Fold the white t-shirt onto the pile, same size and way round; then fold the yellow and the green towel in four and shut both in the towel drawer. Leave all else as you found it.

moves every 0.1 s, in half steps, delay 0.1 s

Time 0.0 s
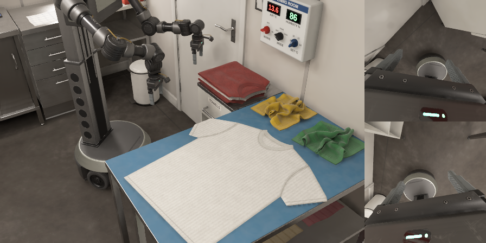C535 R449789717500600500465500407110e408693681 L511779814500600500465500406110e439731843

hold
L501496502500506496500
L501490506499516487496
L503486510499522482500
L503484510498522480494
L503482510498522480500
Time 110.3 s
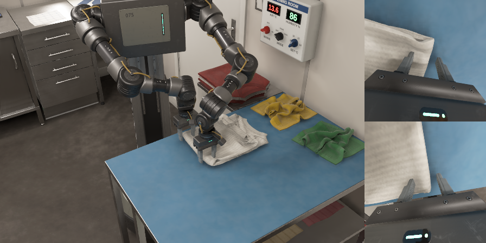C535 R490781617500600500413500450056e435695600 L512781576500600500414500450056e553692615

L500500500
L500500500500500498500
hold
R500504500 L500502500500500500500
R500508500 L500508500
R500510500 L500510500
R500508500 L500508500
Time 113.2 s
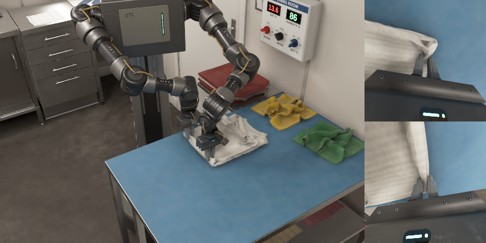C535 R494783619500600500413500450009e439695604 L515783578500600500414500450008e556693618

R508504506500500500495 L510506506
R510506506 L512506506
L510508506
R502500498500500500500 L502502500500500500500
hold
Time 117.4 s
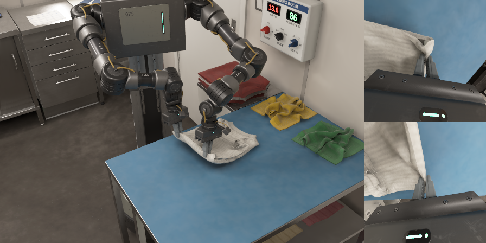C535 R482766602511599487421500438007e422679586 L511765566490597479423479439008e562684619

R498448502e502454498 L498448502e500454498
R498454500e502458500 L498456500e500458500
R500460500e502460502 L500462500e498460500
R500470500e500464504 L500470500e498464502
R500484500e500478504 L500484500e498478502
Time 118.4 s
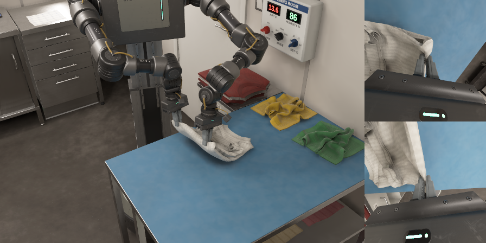C535 R482752602511599487421500438007e422667587 L511752566490597479423479439008e562672620

hold
R498492490494496500500e506478494 L502492494494496502500
R496486476488492500500e510462490 L506486484488492506500
R496484470486490500500e506464490 L508484480486490508500
R498482472486488500500 L506482480484488508500
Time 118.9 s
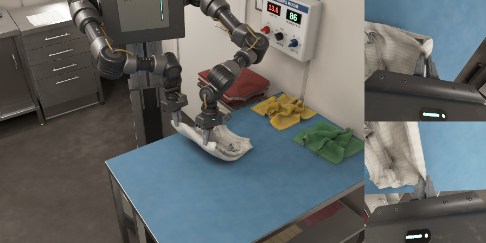C535 R482751599511598482424497435007e423662585 L511750564489596474426474438007e565673622

R496480470486488502500 L504480480484488508500
R494480468486490502500 L504480480484488506500
R494480466486490500500 L506480478486488506500
R494480468486490500500 L506480478486490508500
R494478466486490500500 L504480478484490508500
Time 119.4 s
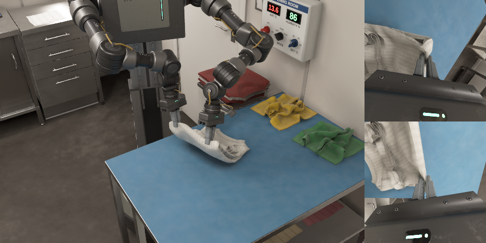C535 R481746590513595471430488429007e423656583 L513745558486591460435461434007e570673627

R494478466486490500500 L506480478484488506500
R494478464484488502500 L506478476484488506500e506514516
R494476462482488504500 L504476474484486506500e504522520
R492476460482488504500 L504476472484486506500e498530520
R492476458482488504500 L504476472484486504500e494532518
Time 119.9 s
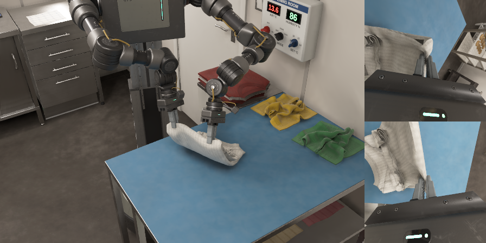C535 R479740581515590459438476425007e421651581 L514740552486583446446448434007e571678631

R492474454484488504500 L502476470484486504500e490532516
R492474454484488502500 L500474468484486504500e488532514
R488472454482488502500 L500472468484486504500e486534514
R488472454482486504500 L498472468482486504500e484534514
R490470456482486504500 L498472468482486504500e482532512
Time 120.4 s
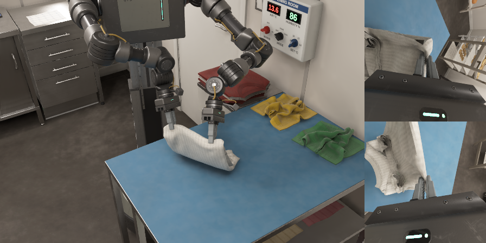C535 R477733569518583448448463423007e418645578 L515733544490574434456437436007e568686635

R490472456482488504500 L498472470484486504500e480530510
R490470458482488504500 L498470472484486504500e482520506
R490468462484488504500 L496470472484486504500
R490468466484488502500 L496470474484486504500
R488468468482488502500 L494468476484486504500
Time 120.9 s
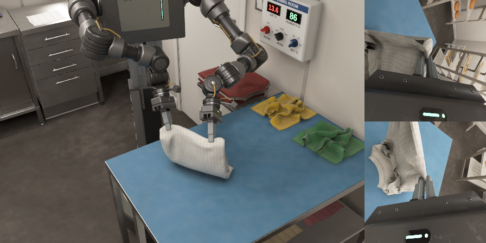C535 R475725557521575438458450425006e413639576 L514726536497564423467427440007e564691636

R488466470484490504500 L494466478484488504500
R488466474486494506500e498472496 L494466480486492502500
R488466476486496506500e500474500 L496466480488496502500
R490464476484496504500e500474500 L494466480488496504500
R490464476486496504500 L494464482488496504500
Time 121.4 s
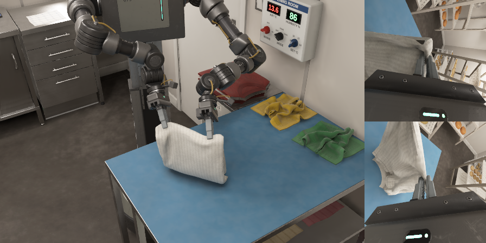C535 R472717550523567430466438430006e411632576 L513717530501554416474419447007e563690634

R488464476486496504500 L492462482488494504500
R488464478486496504500 L492462482488494502500e498486484
R488460478484496504500 L492462482488494502500e498484482
R490460478486496506500 L494460482488496504500e496486484
R490460480486496506500 L492460482488496504500e494490486
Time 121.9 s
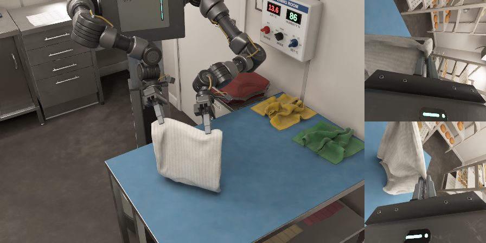C535 R469707544523558422471428437006e409626575 L511707525503545411479413455007e562687630

R490458482486496504500 L492460484490494504500e492488482
R488458484486496504500 L490458484490494502500
R488456484486496504500 L490456484488494502500
R488456484484496504500 L490458486488496504500
R490456486484496504500e500468506 L490456488488496504500
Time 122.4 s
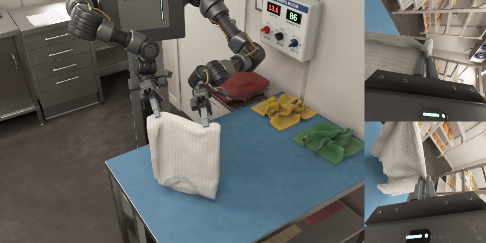C535 R466696539524549416476420446006e408619576 L508697521506537407483409463007e560684626

R492456488486496504500e500468506 L490454488488494504500
R492454490486496506500 L490454488488494502500
R488458492486496506500 L490458490490494502500e492476480
R492472496 L492472494e496484486
Le498492494
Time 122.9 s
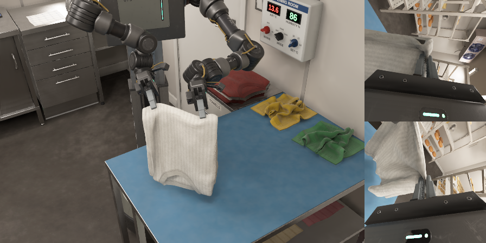C535 R464685536525540412482413455006e407613577 L505685518509528404488405471007e558680621

R500498500 L500498498498500500500
hold
L502500500
hold
hold
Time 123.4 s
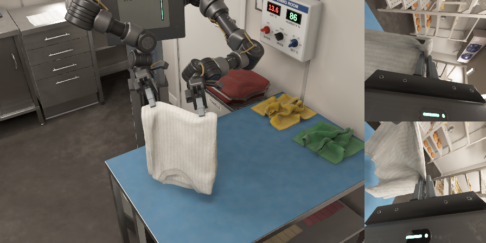C535 R464685535525540412482412455006e407613577 L505685518509527404488405472007e558679621

hold
hold
hold
hold
hold
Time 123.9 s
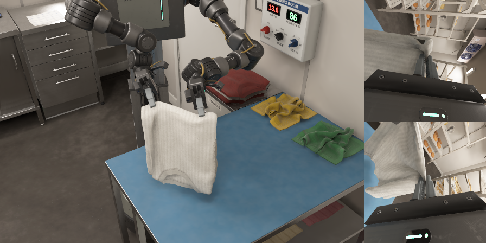C535 R464685535525540412482412455006e407613577 L505685518509527404488405472007e558679621

hold
hold
hold
hold
hold
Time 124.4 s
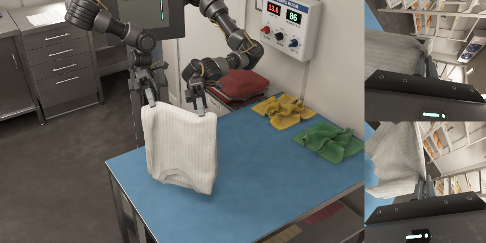C535 R464685535525540412482412455006e407613577 L505685518509527404488405472007e558679621

hold
hold
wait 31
R490498500 L492500498
R480498498 L482498496500498500500
R470498494498500500500 L472498494
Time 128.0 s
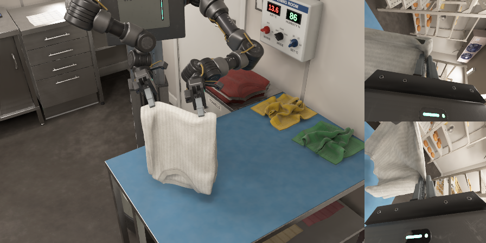C535 R462685535525540412482412455006e405612577 L504685518509527404488405472007e556679620

R466498492 L468498492
R462498492 L464498490
R462498492 L464498490500498500500
R460498492500502500500 L462498492e468486474
R458498492 L460498492498496498500
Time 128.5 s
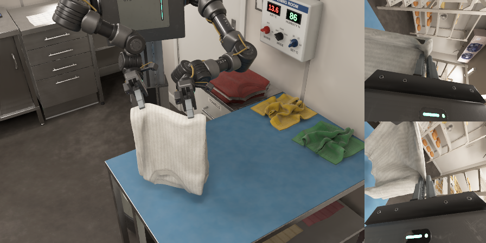C535 R453684533525539411481412456006e396612575 L494685515510528404488405471007e549678615

R456498490e460490498 L458496490
R454498490498500502500 L456498490500498500500
R454498490 L456498490
R454498492e434504498 L456498490500498500500
R454498492500502500500e428516498 L458498490
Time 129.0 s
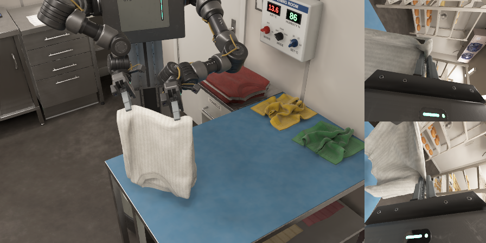C535 R442684530524539411482412456006e386610574 L484684513512527404488405471007e540676610

R456498490 L458498490500498498500
R460498490 L460498490
R462496492e438506506 L464498490500498500500e462486484
R464496494498500500500e436516504 L468498492
R468498494e442514506 L468496494498498500500
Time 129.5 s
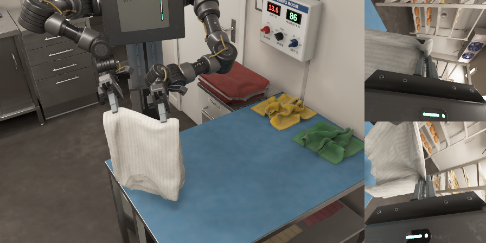C535 R431684527522539411481412457006e368612575 L473684510513527405488405471007e530674606

R472498496e452510506 L472498494
R476498498500500500500e462508506 L478498494
R486498498e478506502 L488500498500498500500
Re490504500 L498500500
R502498502
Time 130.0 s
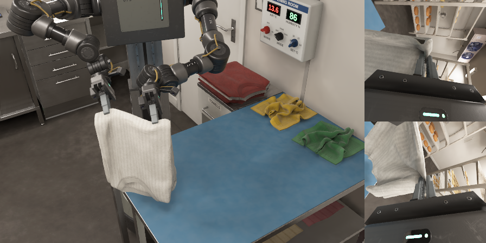C535 R425684526522539411481412457006e357614577 L467684509514527405488405471007e523672604

hold
hold
hold
Le496508504
Le486524510
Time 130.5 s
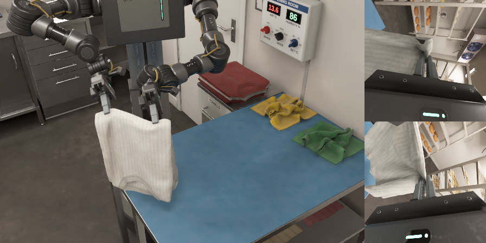C535 R425684526522539411481412457006e356615577 L467684509514527405488405471007e523672604

L500500500500500500500e474538516
Le466544520
L502498500e460546522
Le454544524
Le450542526
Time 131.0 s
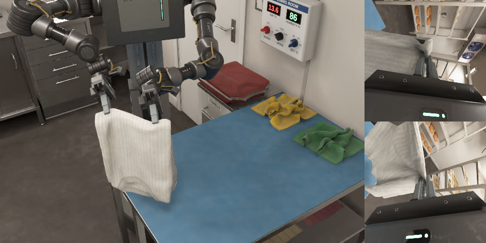C535 R426684526522539411481412457006e356615577 L467684509514527405488405471007e516682608

Le444540528
Le440538530
Le436534532
Le446524526
L502500500
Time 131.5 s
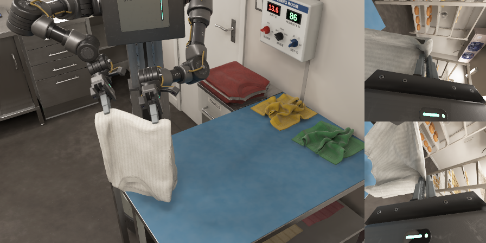C535 R425684526522539411481412457006e356615577 L467684509514527405488405471007e499694617

hold
hold
hold
hold
hold
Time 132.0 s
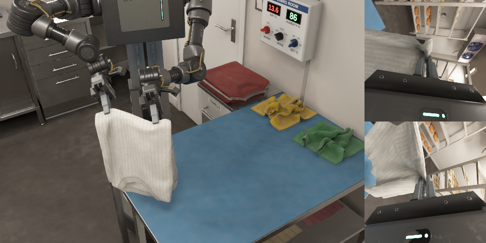C535 R426684526522539411481412457006e356615577 L468684509514527405488405471007e498694617

hold
hold
hold
hold
B496500501
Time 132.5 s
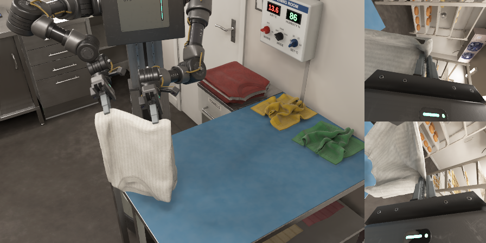C535 R426684526522539411481412457006e356615577 L467684509514527405488405471007e498694617

B487500504
B477500508
B468500512
B459499515
B452499518
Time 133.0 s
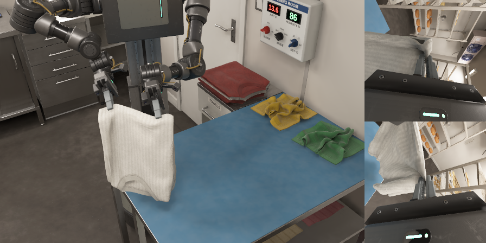C535 R429684539525539412483412456006e358615588 L471684523517527405489405471007e498694633

L502496506 B446499519
B439499520
R498498504 B436499522
L500496504 B434499523
B433498524
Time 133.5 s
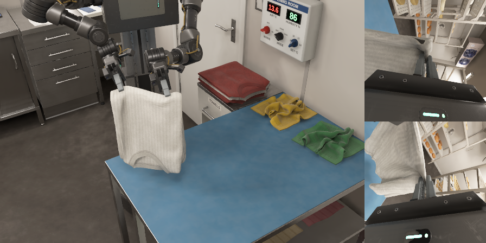C535 R434684571532539414486412455006e359615614 L477684558525527407492405470007e495694670

B433498524
L502500500500498500500 B434499522
L500500498 B438499520
B444499520
B450499518
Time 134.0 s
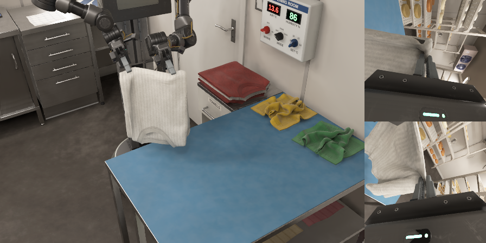C535 R437683605540539417490412454006e359615641 L481683597533527410494405470007e489694709

L501504494 B457499514
L503504495 B465499512
R501502496 B473500509
B483500505
hold
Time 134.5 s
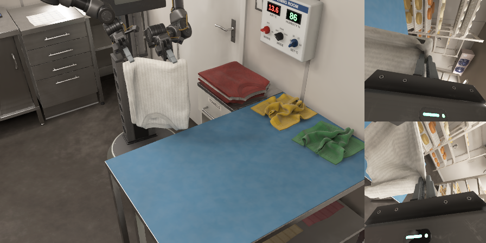C535 R437683623543539418492412454006e357615655 L482683616537527411496405469007e485694728

B499500507
R504504493500500502500 B501500517
B500500530
R507496506 L507498504 B500500542
B500500552
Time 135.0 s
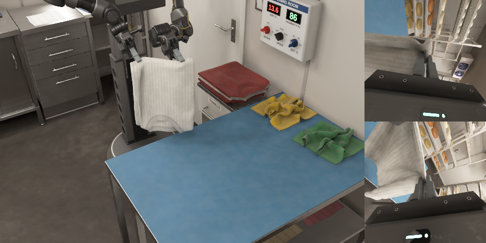C535 R451684624549539422497412453006e370615651 L496684621544527415498405469007e490694734

R504496508 L506496508 B500500560
B500500567
L503502499 B500500572
B500500574
B500500575
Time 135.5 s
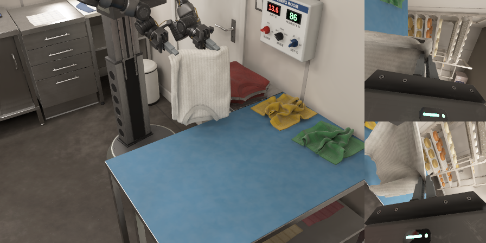C535 R493684639568539437508412454006e407615644 L537684648565527429506405469007e502694756

B500500574
B500500568
B500500561
B500500553
L497498497 B500500544
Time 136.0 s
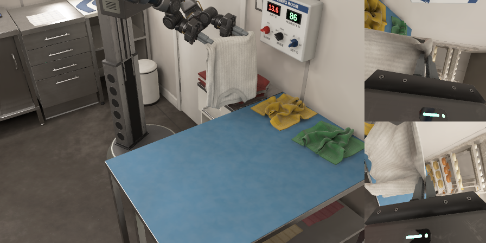C535 R528684664581539456520411458006e444615647 L569684684580527447514405472007e508694779

B500500532
R496498498 L499498498 B500500520
L497498497 B500500509
R495498497 L496498495
hold
